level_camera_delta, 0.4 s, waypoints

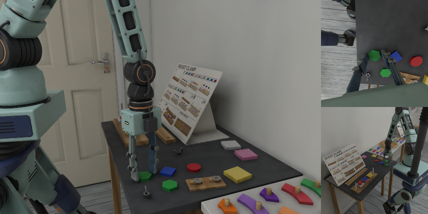R -58 359 640, -1 100 -1, 77 1 63, 50. Base. Camera 386, -1 26 96, 100 3 0

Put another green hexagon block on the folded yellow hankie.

R500497500500500500483
